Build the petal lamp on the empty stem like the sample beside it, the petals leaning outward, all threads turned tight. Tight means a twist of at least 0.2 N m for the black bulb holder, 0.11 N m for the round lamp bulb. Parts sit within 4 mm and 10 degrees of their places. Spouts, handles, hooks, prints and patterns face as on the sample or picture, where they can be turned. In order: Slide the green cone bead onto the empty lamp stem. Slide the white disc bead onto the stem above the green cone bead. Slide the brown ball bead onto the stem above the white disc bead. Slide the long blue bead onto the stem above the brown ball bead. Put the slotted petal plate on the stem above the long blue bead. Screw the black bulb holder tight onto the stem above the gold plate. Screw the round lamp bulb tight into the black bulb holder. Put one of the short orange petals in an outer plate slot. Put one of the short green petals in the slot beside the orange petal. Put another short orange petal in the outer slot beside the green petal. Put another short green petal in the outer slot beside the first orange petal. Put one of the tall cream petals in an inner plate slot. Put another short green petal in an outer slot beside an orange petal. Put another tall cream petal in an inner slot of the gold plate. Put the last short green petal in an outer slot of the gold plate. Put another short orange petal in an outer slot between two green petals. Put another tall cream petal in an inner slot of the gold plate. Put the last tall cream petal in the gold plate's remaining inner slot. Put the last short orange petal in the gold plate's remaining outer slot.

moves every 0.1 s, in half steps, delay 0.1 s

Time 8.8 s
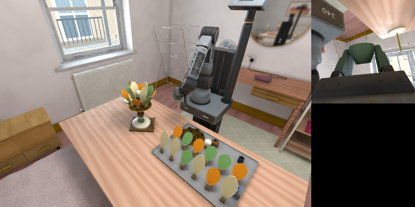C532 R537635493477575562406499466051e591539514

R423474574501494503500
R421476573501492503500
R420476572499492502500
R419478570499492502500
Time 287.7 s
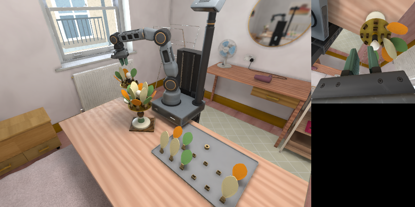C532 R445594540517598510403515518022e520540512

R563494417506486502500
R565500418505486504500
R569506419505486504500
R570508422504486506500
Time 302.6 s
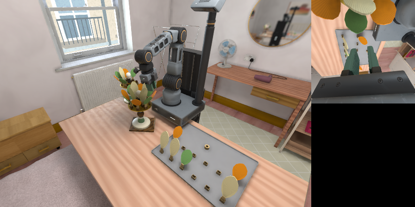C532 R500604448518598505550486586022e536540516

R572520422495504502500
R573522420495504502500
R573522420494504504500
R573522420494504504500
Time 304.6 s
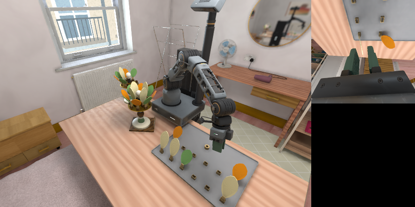C532 R575638363502596472567520572022e549564454

R551550425482506504500
R543546437485506505500
R526540452490504503500
R511536470494502500500
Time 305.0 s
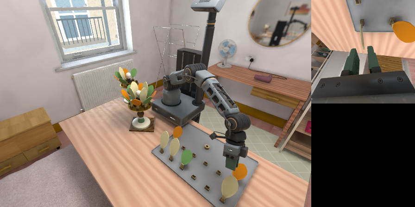C532 R584647350497593463569529567022e556579445

R502526484
R498512493
hold
hold
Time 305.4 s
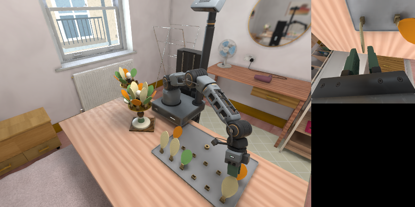C532 R584651348498592461569529566022e557582444

hold
R499510497
R496524492
R497536486
R496540482
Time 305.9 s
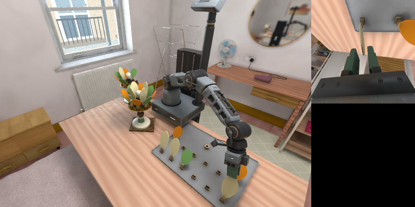C532 R584654346498592462569529566022e557586442

R498542482
R497538484499500502494
R498528489
R499518491
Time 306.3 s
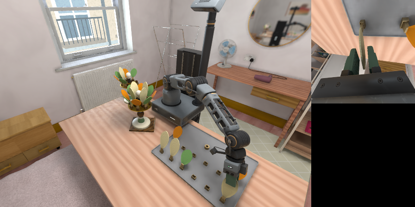C532 R583663343497592462569530566022e557594439

R500510496
hold
R500500500498500499494
hold
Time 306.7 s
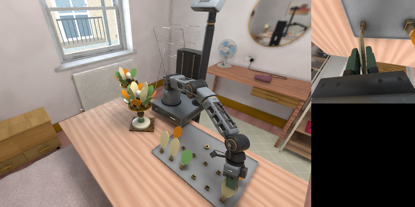C532 R583665342497592461569530566012e557596438

R500498500501500498497
hold
R499500502500500500497
hold
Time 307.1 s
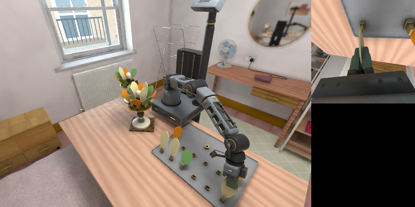C532 R583664342498592461569530566003e557595438

hold
R500492500
R500482500
R500468500500500500504
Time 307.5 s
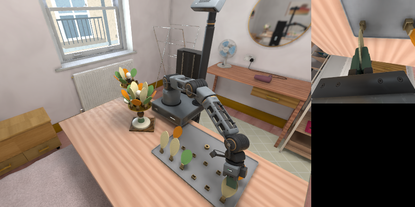C532 R583663342498592461569530566002e557595439

R501460503
R498460506501500498500
R493464512501500496500
R481466529504500489500
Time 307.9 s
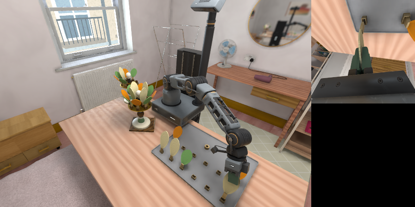C532 R583655343498592461569529566002e556589440

R470464546506498479500
R457458563507498471500
R451454574507498469500
R448452577510498467500
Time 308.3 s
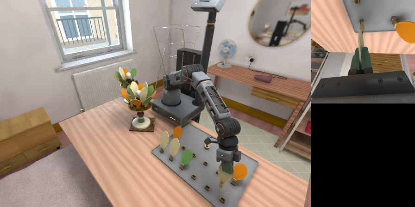C532 R576647354514592465572515568002e547569450

R448450577511498466500
R448450577508498467500
R449452579507496469500
R451456580508496473500
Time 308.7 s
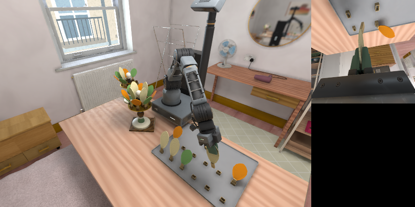C532 R564636370537588470572493569002e536554463

R450458582508496478500
R451460584507496481500
R451464586506496483500
R452468589505496487500
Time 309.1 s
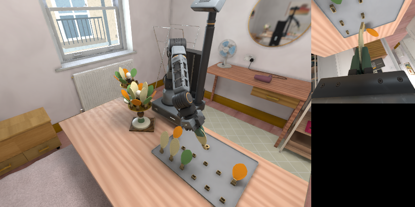C532 R554627389552582475568478570002e530546478

R452468589506494489500
R452470589505494491500
R452472589505496493500
R453472591504496495500
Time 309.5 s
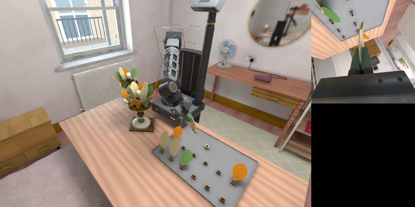C532 R543621408559578479564471571002e528541494

R452474593503494497500
R452476593505494498500
R452476593504494500500
R452478593504494500500
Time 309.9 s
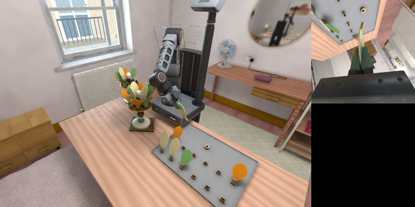C532 R533615428561577482561468572002e532539509

R454478594504494501500
R454478594504494501500
R454480594503494503500
R452480593503494503500
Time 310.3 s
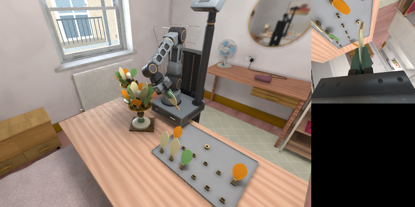C532 R522610449561578485559468574002e540540520

R452480593503494503500
R454480594503494503500
R453482596502494505500
R452482595502494505500
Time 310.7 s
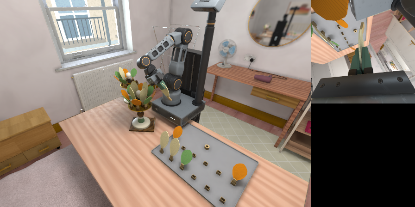C532 R513606469559580488557469576002e551542521

R452482595504494506500
R452482595504494508500
R453482596502494507500
R453482596502494507500
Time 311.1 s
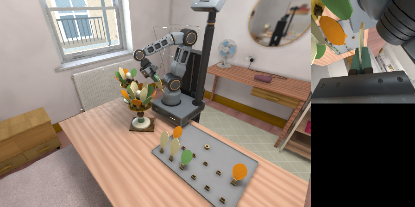C532 R502603490556582490556472578002e555543514

R451484597502494505500
R451484597502494505500
R451484597502494507500
R451486597501492509500
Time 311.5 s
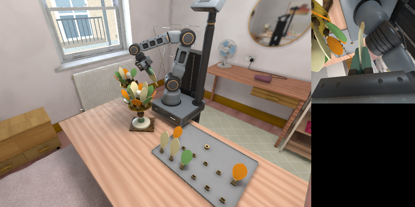C532 R492600510552585491555474580002e548541507

R449486596501492509500
R448488598502494507500
R448490598500494506500
R448490598499492508500
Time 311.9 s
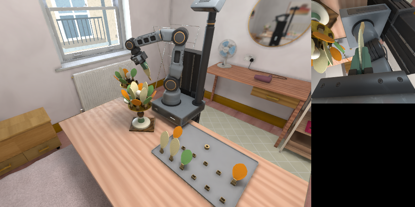C532 R482597531547588493553478582002e536539508

R446492597498492510500
R447494596498492510500
R445498597496492511500
R443502594493492512500
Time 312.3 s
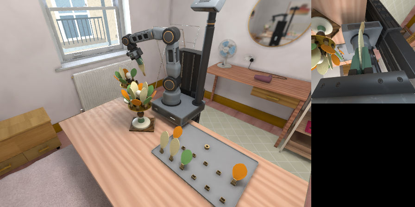C532 R471595551541591493549484585002e522540515

R442508592493490512500
R444518581491490514500
R447528568487490517500
R449540551484488520500
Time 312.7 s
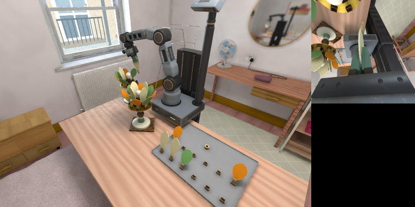C532 R459598569533594488545495589002e510544526

R451548539480486520500
R454552532480486518500
R460550528483488517500
R475540516489492511500
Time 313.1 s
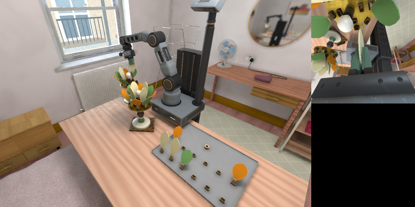C532 R449608578522595478535514593002e502550535

R489530507493496506500
R497516501
hold
R500500500
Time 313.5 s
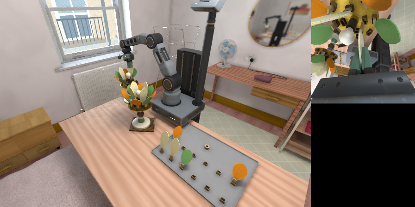C532 R447614579518595474531520593002e500551537

hold
R500502500
R502508501
R504516500
R504518500502498501500
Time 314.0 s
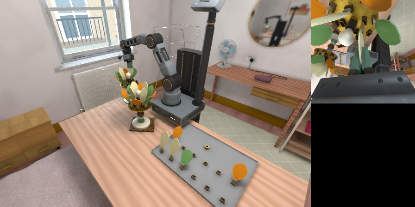C532 R447616579518595474531520593002e500551537

R502518501
R500516500
R500518500
R500518500
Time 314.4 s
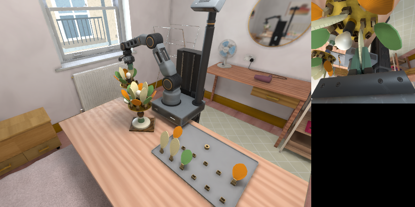C532 R447620579518595475531519593002e500552537

R500514500
R500508500
hold
hold
R500502500500500500520
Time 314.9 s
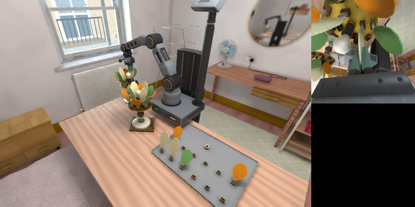C532 R447621579518595475530519593002e500552538

hold
hold
hold
hold
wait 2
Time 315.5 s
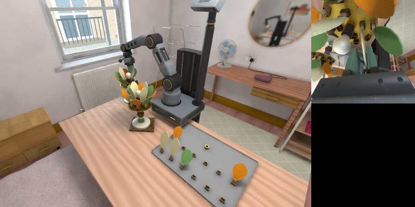C532 R447622579518595475531519593022e500552538

hold
R497490501
R495474507
R491456512
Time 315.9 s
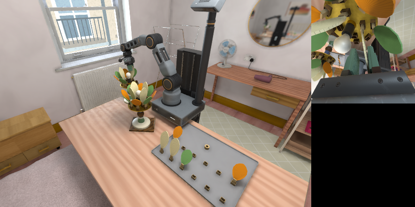C532 R447619580518595475530519593022e500552538

R487438517
R488434515
R492448505499498502500
R497462486499494504500
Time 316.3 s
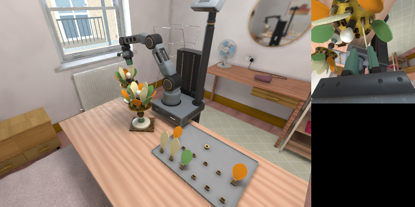C532 R445606582518595475530519593022e499553539

R500468461498490506500
R502468437499484508500
R506466417500478511500
R505462406500476511500
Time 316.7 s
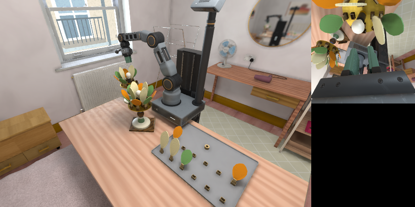C532 R445599570515596476517521596022e505547530

R507460402500476513500
R507460402500474513500
R507458402498474512500
R507462402498474512500
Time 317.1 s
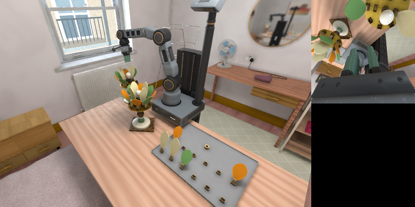C532 R447590548510597479497522598022e516541518

R511468402498474512500
R518472400499472515500
R523478398499470515500
R530488398499468515500
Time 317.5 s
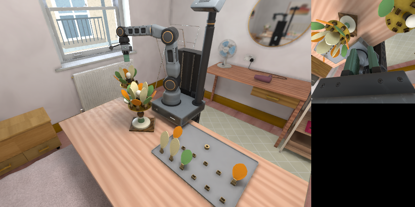C532 R450584526504598480474520594022e529539510

R533496401499466515500
R536500403499466515500
R541506402499466515500
R545512404499466515500
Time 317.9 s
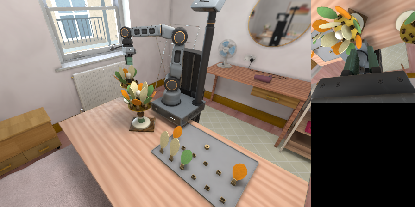C532 R458584505499598481449516584022e544540508

R548516407497464514500
R549520409497464514500
R550526412500466513500
R554530413500466513500
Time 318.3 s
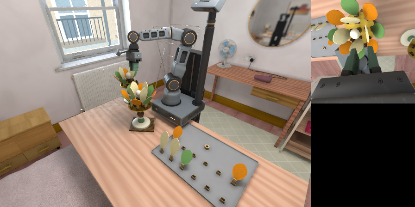C532 R469589485494598479427510568022e555543515

R555532416499464515500
R557534417499464515500
R558536419500466513500
R558538419500466513500
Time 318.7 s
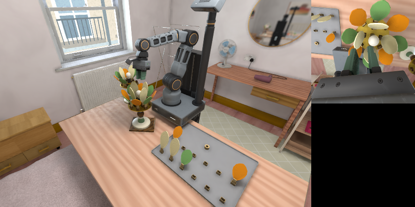C532 R482596467489597477411501547022e557545526

R557538421499466515500
R557540421499466515500
R559544422499464515500
R559546422499464515500
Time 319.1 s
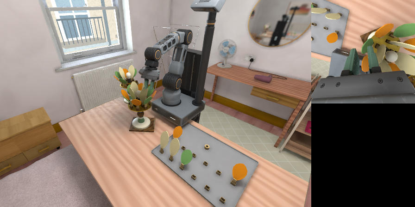C532 R495605450485595474403490522022e547545533

R561546422499466515500
R561546422497466514500
R562548425496466516500
R561552429498466516500
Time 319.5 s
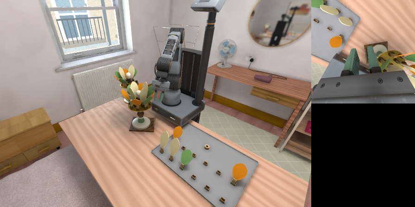C532 R508615433481593469402479497022e536541527

R563554430496466516500
R562558431496466518500
R562560436495466519500
R562564438493468519500
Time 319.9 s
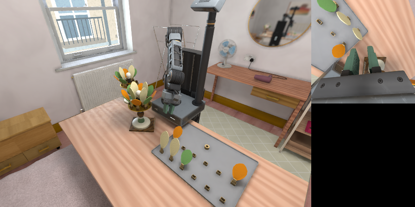C532 R521628419477589461410466474022e532539511

R560568441493468519500
R561570446492468521500
R562572448490468520500
R564574449491470518500
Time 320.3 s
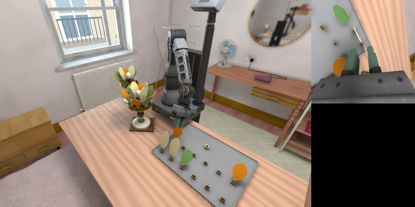C532 R535643407474583451424451457022e536541491

R563572451491470518500
R555566455491472518500
R543558460493478514500
R525546467495486509500
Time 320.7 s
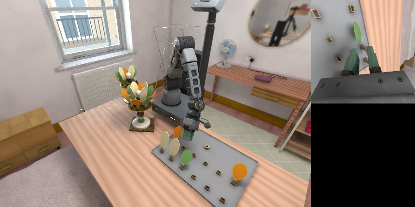C532 R546657398474577441441439447022e544549473

R505534474
R497522484500498500500
R496510492
hold
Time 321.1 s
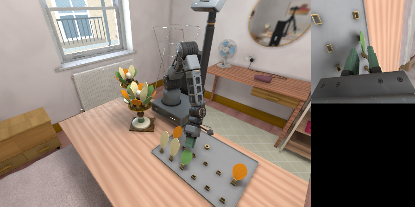C532 R547662394475576440443438446022e546553467

hold
R496510492
R495520485498500499500
R491530478
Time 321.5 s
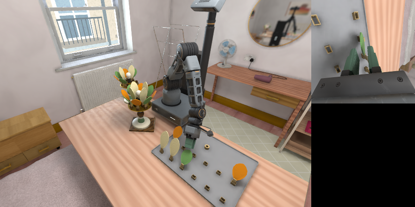C532 R546664392475576440443438446022e546554465

R489534472
R487536472
R488532474500500500494
R493524480
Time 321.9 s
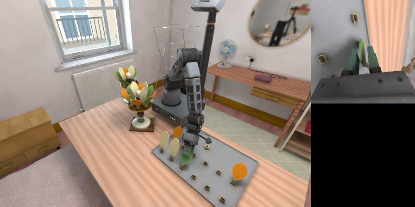C532 R544672386475575439443438446022e546560457

R496516488
R498508495
R498502499500500500494
hold
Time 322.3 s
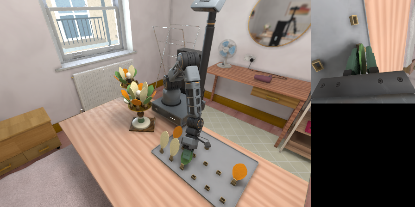C532 R543674384475575439443438446010e546562455

R500500500500500500497
hold
R500500500500500500497
hold
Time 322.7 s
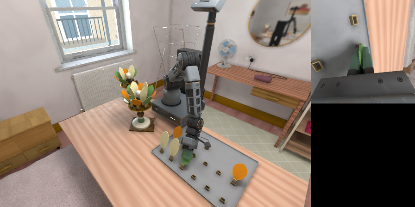C532 R543674384475575439443438446002e546563455

hold
R500492500
R500482500
R499468502498500499504
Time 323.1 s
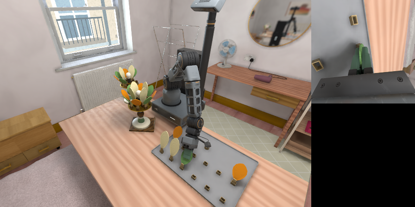C532 R543672384475576440443438446002e545561456

R499458502
R496450500498502499500
R489442494496504500500
R475426486492510504500
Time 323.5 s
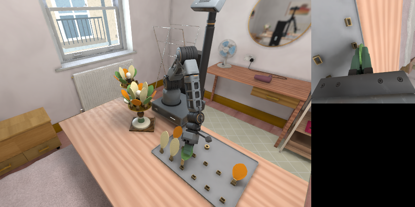C532 R542661384474574438442437448002e543555463

R462412482488514504500
R456404479486516503500
R454402481484516503500
R451404488486516503500
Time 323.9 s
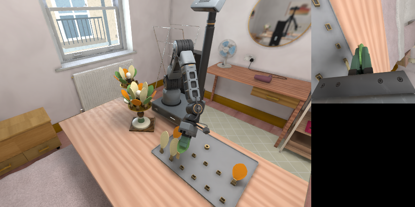C532 R533641380465567434438431462002e539549473

R447410499488514504500
R438418517490514503500
R430426534493514502500
R427436547496512500500
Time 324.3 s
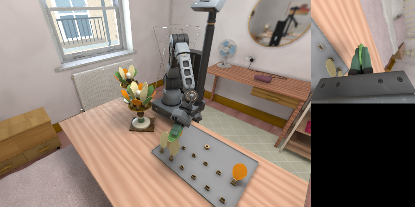C532 R520623383457562434436428474002e534543485

R427446558497510501500
R427454564500510500500
R425460568501510498500
R426466573503508499500
